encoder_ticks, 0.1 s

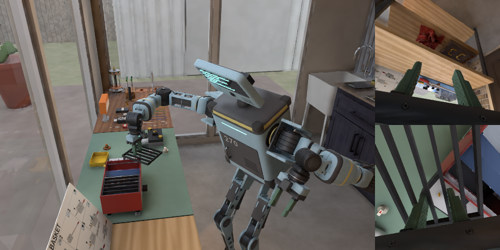R joints 123 68 -103 99 -87 86 -82, 482 -417 970, -1 0 -100, 92 40 -1, 33. L joints 142 105 -95 136 -89 84 -159, 357 431 1088, 49 -9 -87, 19 98 0, 54. Torso joints 442. Base. Camera 1123 873 1840, -55 -71 -45, -79 62 0
3443,2817,878,3175,1063,3030,1110,33,3667,3247,971,3593,1040,3006,237,54,442,0,0,2048

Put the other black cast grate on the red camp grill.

3432,2720,875,3042,1081,3020,930,0,3665,3249,969,3593,1039,3004,235,54,443,0,0,2048
